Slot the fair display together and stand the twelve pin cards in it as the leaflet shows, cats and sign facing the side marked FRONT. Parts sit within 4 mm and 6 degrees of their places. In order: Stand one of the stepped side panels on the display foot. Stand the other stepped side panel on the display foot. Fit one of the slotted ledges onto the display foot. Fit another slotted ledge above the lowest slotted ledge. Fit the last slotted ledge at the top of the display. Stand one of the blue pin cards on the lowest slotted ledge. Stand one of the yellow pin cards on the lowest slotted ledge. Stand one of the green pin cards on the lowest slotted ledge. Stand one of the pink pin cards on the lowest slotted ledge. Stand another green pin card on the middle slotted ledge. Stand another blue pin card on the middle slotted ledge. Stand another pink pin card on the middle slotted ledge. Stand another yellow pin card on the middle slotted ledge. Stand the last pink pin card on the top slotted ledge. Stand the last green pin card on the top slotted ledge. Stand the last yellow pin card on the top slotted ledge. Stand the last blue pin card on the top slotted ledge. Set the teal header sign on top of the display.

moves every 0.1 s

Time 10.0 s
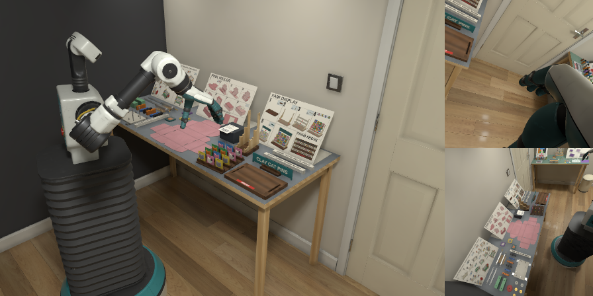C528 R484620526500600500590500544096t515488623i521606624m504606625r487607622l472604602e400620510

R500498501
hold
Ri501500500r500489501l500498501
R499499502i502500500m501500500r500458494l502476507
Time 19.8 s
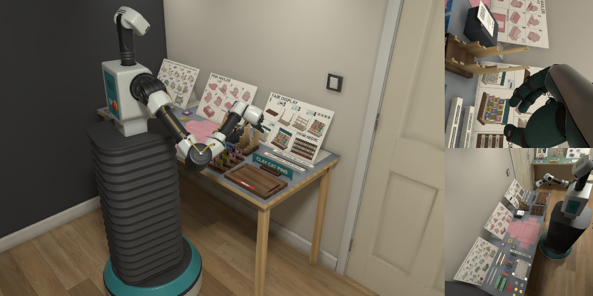C528 R547690664551577538461482590022t515528625i524565625m506565626r490540567l478539560e477678573

R489529544495486498500
R488530545495485498500
R488529544494485498500
R488530544494485498500
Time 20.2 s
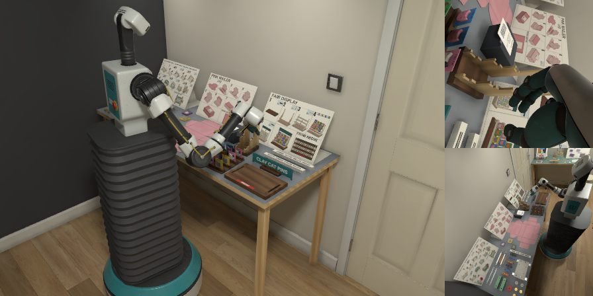C528 R543702681545579542443490582022t515528625i524565625m506565626r490540567l478539560e475693602

R489530544494485498500
R489530544495485498500
R488529544495485498500
R490528541495486498500
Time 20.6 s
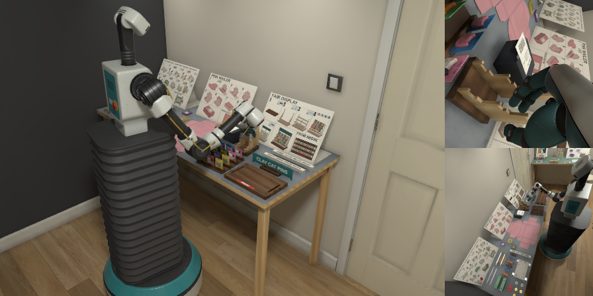C528 R539714698538581545428496569022t515528625i524565625m506565626r490540567l478539560e472695626

R492526537495488498500
R496520526497492499500
R499514515
R501508506
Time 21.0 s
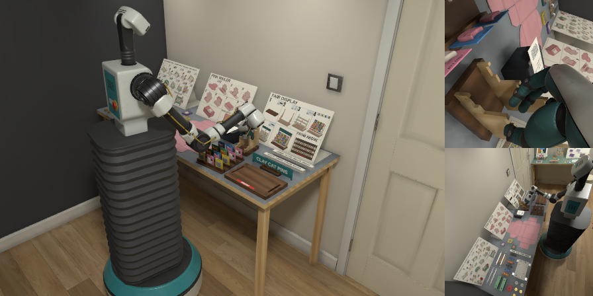C528 R538723707535582545421499562022t515528625i524565625m506565626r490540567l478539560e472692638

hold
hold
hold
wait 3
R498498499
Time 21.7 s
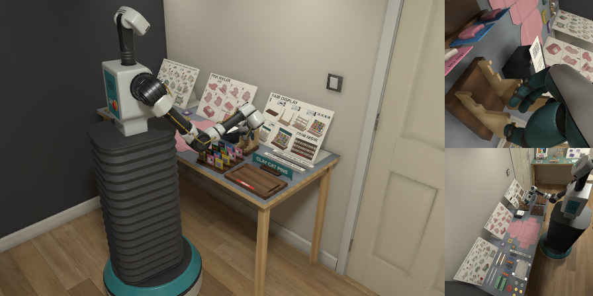C528 R538723708535582545421499562022t515528625i524565625m506565626r490540567l478539560e472692639

hold
hold
hold
R502504503
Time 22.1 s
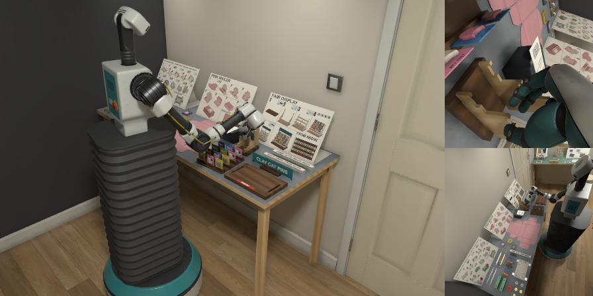C528 R538723707535582545421499562022t515528625i524565625m506565626r490540567l478539560e472692638

R504510507
R506515510
R507516511t500506500i500495500m500495500
R507514510
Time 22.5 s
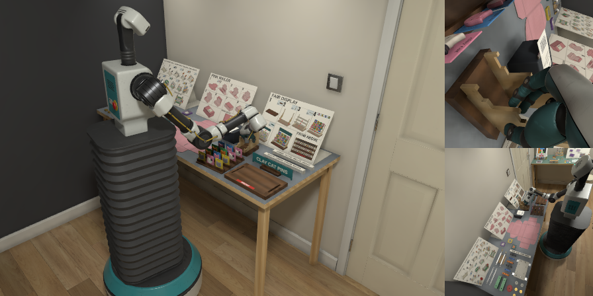C528 R541729711535582545421499562017t515531625i524562626m506563626r490540567l478539560e474690641

R505512508t500506500i500494500m500494500
R502506505t500505500i500494500m500494500
Rt500505500i500494500m500494500
Rt500505500i500494500m500494500
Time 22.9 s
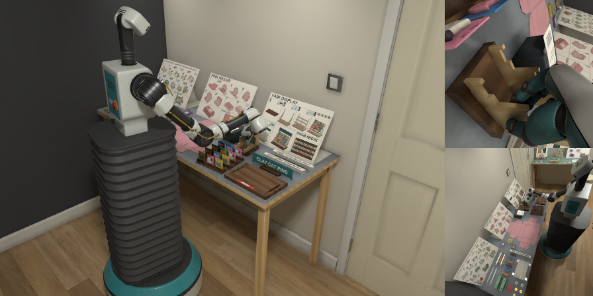C528 R542732713535582545421499562004t515536625i524556626m506556626r490540567l478539560e476688643

Ri500494500m500494500
Rt500505498i499497498m500498498r500500499
R499499500t501511496i498496497m500497497r500500497l500500498
Rt502517493i498494496m500495496l501500497
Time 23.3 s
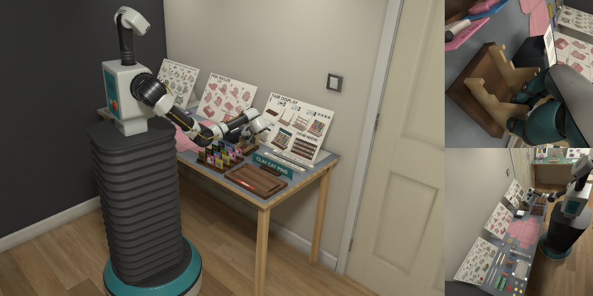C528 R542732713535582545421499562002t515538624i524555625m506555625r490540565l478539559e476688643

R499496500t502515494r500500497
R499492500t501514495i498492497m499493497r500500497l501501497
R499485500r500500497
R499479500r500500497l500500498
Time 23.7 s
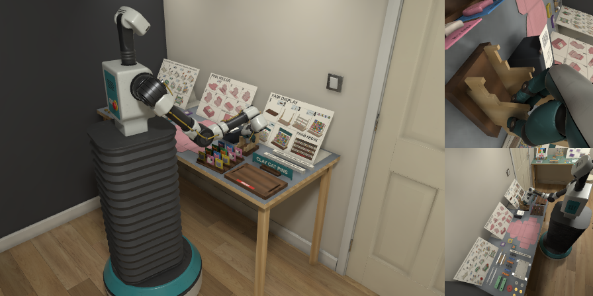C528 R542729713535582545421499562001t515538624i524555625m506555625r490540561l479540555e476688643

R499479500t502514495r500500497l500500498
hold
Rr500501497l500501498
hold
hold
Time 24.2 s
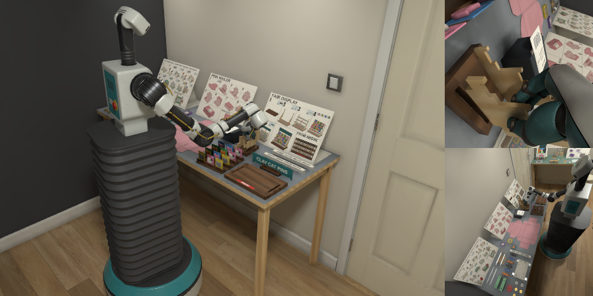C528 R542725713535582545421499562001t515538624i523555625m506554625r490541557l479541552e476688643

R500495492500501499500r499501499l500501499
R502492483
R505487468
R508484459501501500500r500502499l500500499
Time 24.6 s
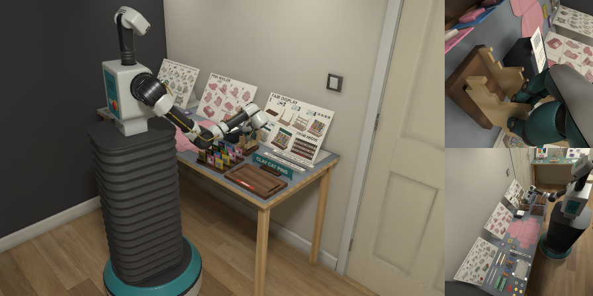C528 R543723707536582545422500563001t515538624i523555625m506555625r490541557l478542552e476689639

R510481450
R510481447502502499500
R511481446
R511482446502502499500
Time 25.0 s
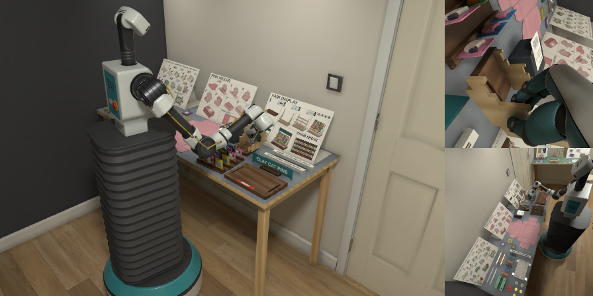C528 R548716687538581546424499564001t515538624i523555625m506554625r490543556l478542551e480691620

R511483446
R511487444501501500500
R511491444502501500500
R512496443502502499500
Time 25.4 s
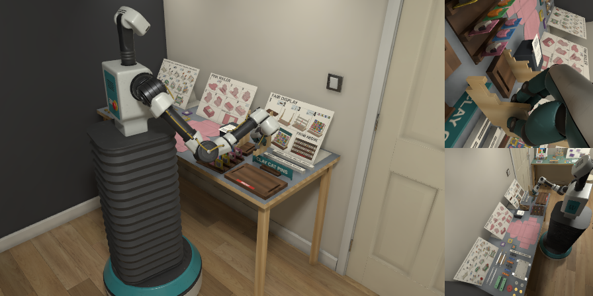C528 R553712665539580546425498566001t515538624i523555625m506554625r490543556l478542551e483686598

R511501443
R511505444501502499500
R511509444
R512511444501502499500
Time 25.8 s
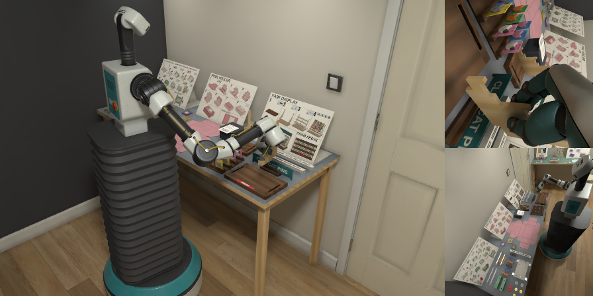C528 R557714643541578547426498567001t515538624i523555625m506554625r490543556l478542551e483677580

R511512445502502499500
R511513446
R510515448501502500500
R509516455
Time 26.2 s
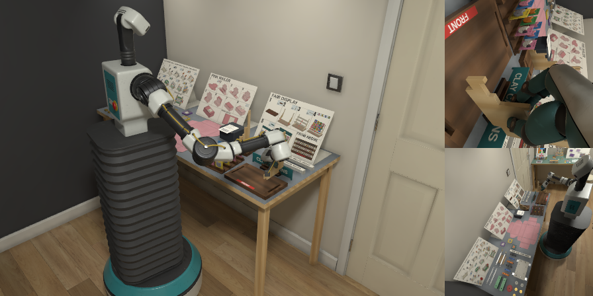C528 R562719624542577548427497569001t515538624i523555625m506554625r490543556l478542551e484670572

R505517471
R501517488500500499500
R499511498
hold
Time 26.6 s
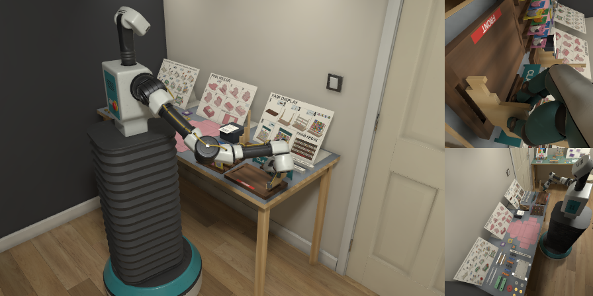C528 R564726614543576548428497570001t515538624i523555625m506554625r490543556l478542551e485670575

hold
R498498501
hold
hold
R498501501
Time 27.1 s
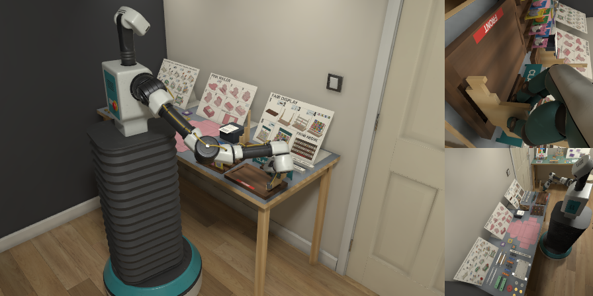C528 R564726614543577548428497570001t515538624i523555625m506554625r490543556l478542551e485671575

R498504501
R498506500
R498505500
R497502499
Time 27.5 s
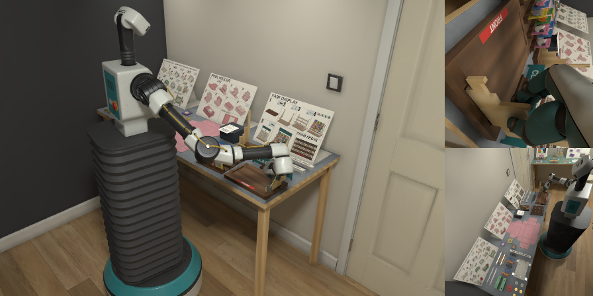C528 R564729614543577548428497570001t515538624i523554625m506554625r490543556l478542551e486671576

R497500498499500501500
R498500499497500502500
R500501502496500504500
R500502503
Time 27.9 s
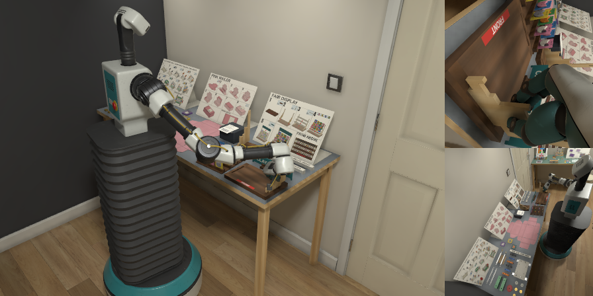C528 R564730614540580545428497570001t515538624i523555625m506554625r490543556l478542551e486672578

R499501502
R499500500
hold
hold
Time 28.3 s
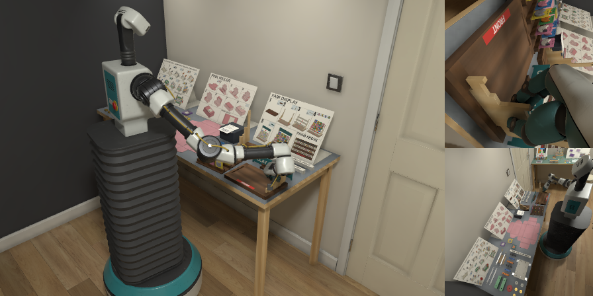C528 R564731614540580545428497570001t515538624i523555625m506554625r490543556l478542551e487672579

hold
hold
R498498501
R498497501
hold
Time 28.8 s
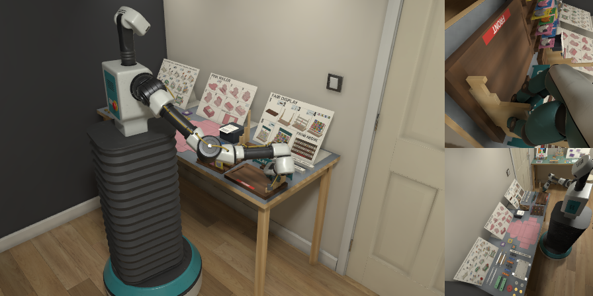C528 R564731614540580545428497570001t515538624i523555625m506554625r490543556l478542551e487672579

R498497501t501513495m500493496
hold
hold
hold
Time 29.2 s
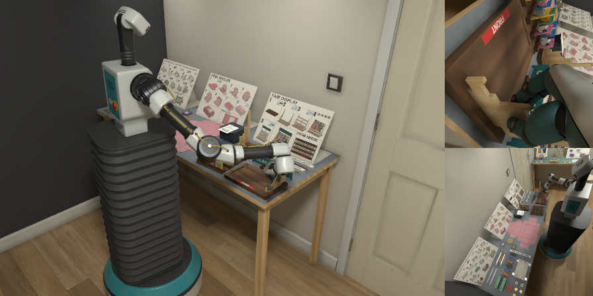C528 R564731614540580545428497570001t515538624i523554625m506554625r490543556l478542551e487672579

R498502500
R498506500t501510497i499495499m499495498
Rt500504499i500498499m500498499
R499500501499500500500t500499500i500501500m500501500
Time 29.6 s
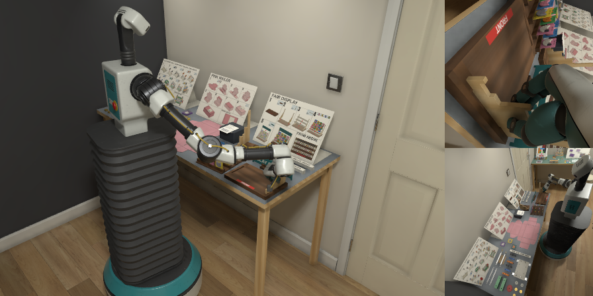C528 R564733614540580545428497570002t515537624i524555625m506555625r490543556l478542551e488672580

Rt500497500i500503500m500503500
Rt500495500i500505500m500505500
Rt500493500i500508500m500508500r500498504l501499504
Rt500496500i500506500m500506500r500499504l500499503
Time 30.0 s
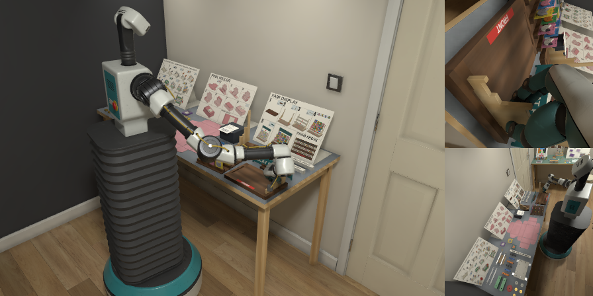C528 R564733614540580544428497570015t514531624i524562625m506562625r490542558l478541553e488673581

Rr500498507l501498506
Rl500499503
Rr500500503l500500503
Rr500500502l500500502
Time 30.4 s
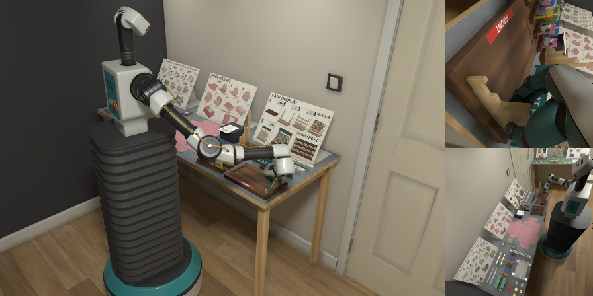C528 R564733614540580544428497570018t515531624i524563625m506563625r490541563l478540557e488673581

Rr500500502
hold
Rr500500501l501500501
R497496500
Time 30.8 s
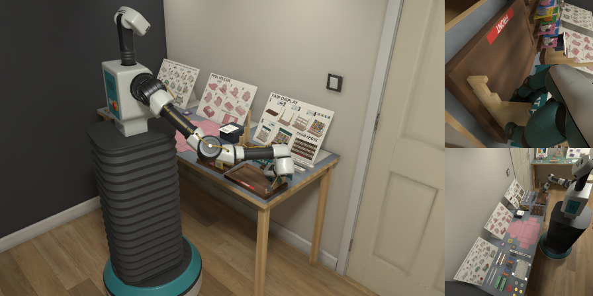C528 R564733614540580544428497570018t515531624i524563625m506563625r490541565l479539559e488673581

R494490496
R492481492t500498500i500502500m500502500
R490467490
R489457495500499500500
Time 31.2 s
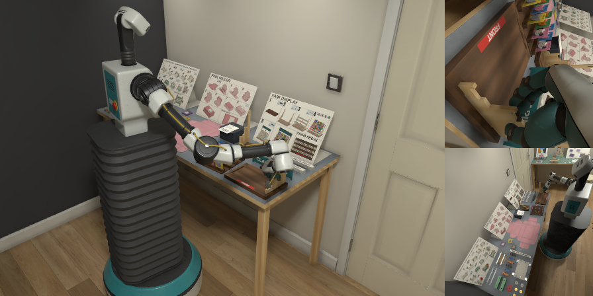C528 R561725611540581544428498570021t514529624i524565625m506565625r490541566l479539559e485670573

R487457512
R485467531500498500500
R483482547500498500500
R481494554500498500500
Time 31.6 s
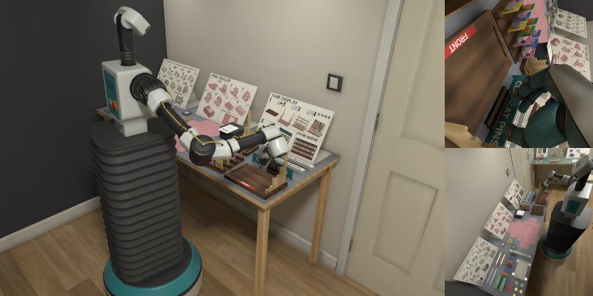C528 R556714623539581544427498568022t514529624i524565625m506565625r490541566l479539559e482666565

R480501557
R479502557500499500500
R480501557500498500500
R479501557
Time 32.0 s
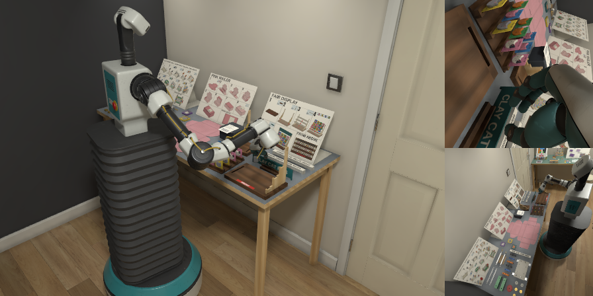C528 R548715645538581545426498567022t514529624i524565625m506565625r490541566l479539559e479677574

R480502557499498500500
R479502557
R479502558
R479501557500499500500
